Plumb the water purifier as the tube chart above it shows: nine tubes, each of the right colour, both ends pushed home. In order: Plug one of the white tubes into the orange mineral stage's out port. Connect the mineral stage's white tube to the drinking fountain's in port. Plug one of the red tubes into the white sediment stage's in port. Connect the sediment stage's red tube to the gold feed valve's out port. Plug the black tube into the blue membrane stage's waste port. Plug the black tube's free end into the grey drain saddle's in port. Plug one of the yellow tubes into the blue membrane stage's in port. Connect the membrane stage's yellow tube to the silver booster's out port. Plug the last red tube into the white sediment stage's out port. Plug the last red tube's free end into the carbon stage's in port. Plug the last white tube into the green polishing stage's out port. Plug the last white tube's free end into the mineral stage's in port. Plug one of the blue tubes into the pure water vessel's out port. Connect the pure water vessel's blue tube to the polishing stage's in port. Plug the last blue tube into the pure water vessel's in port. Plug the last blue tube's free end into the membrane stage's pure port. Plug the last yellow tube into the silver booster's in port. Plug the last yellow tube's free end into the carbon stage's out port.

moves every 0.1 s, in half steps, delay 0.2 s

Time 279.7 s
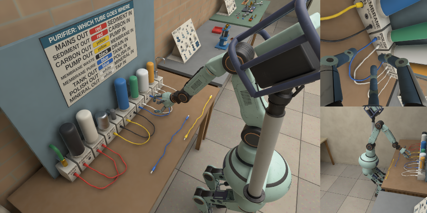C543 R495708483439567542498446584046t500448647i518511646m482511646e576595426

R526504493522460461500
R528504496516466465500
R530504496512470467500
R528504496508476470500
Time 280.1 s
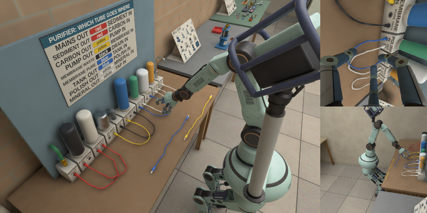C543 R500709482447576538462438569046t500448647i518511646m482511646e578594425

R528506496505478474500
R526506495505476474500
R526506495506468472500
R528506496508462472500
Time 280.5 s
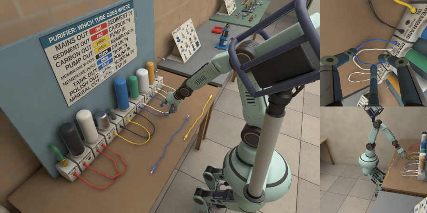C543 R507710481457584534437445555046t500448647i518511646m482511646e580593423

R528506496510454470500
R528504496512448469500
R528504496512442467500
R528506496510438467500
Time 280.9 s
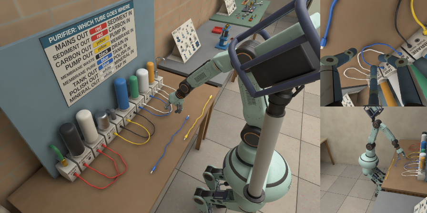C543 R513711479466590528413459528046t500448647i518511646m482511646e581592423

R528506498508436468500
R526506497506440470500
R526506495504442472500
R526506495500442472500
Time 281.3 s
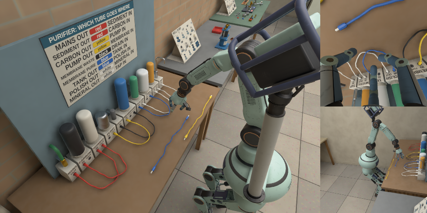C543 R520713478477595521404481482046t500448647i518511646m482511646e582592424

R528506496497442474500
R528508496495444476500
R526508495493446478500
R526510497491448477500
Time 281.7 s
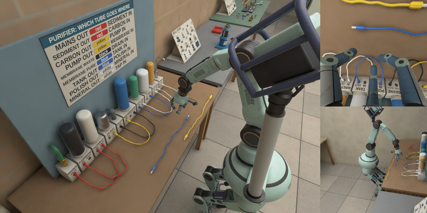C543 R526714477488598513418498442046t500448647i518511646m482511646e581593425

R530520496491456483500
R532534494491466487500
R534548494494480492500
R534558494
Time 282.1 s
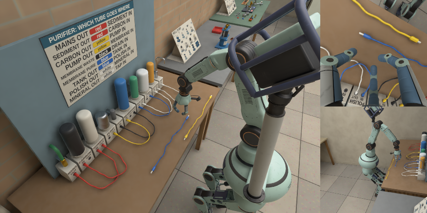C543 R533718476499600504444503417046t500448647i518511646m482511646e579595428

R528548494500498500500
R518532495
R508514498
hold
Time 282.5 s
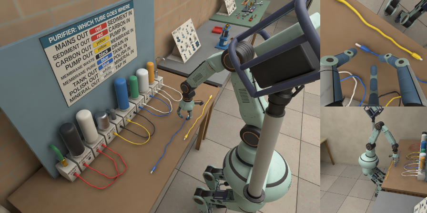C543 R539728474501600503450503413046t500448647i518511646m482511646e576597432

R500500500
hold
R500504500
R498516504
R498530508
R500534506
